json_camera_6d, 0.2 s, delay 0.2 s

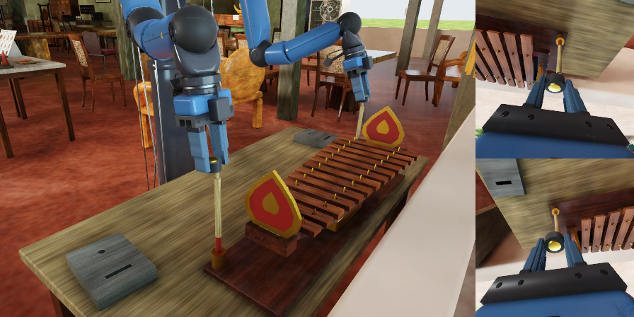R -47 5 618, 11 95 30, 64 -30 70, 37. L 402 -202 1101, 26 95 17, 64 -30 70, 37. Base. Camera 503, 1 -92 -40
{"right": {"position": [-0.047, 0.005, 0.618], "rotation": [-0.758, -0.121, 0.641, 0.644, -0.299, 0.704], "gripper": 0.037}, "left": {"position": [0.402, -0.202, 1.101], "rotation": [-0.720, 0.072, 0.690, 0.644, -0.300, 0.703], "gripper": 0.037}, "base": [0.000, 0.000, 0.000]}

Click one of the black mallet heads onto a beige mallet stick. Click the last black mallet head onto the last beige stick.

{"right": {"position": [-0.043, 0.005, 0.618], "rotation": [-0.758, -0.123, 0.641, 0.644, -0.300, 0.704], "gripper": 0.027}, "left": {"position": [0.404, -0.202, 1.103], "rotation": [-0.720, 0.072, 0.690, 0.644, -0.300, 0.703], "gripper": 0.000}, "base": [0.000, 0.000, 0.000]}
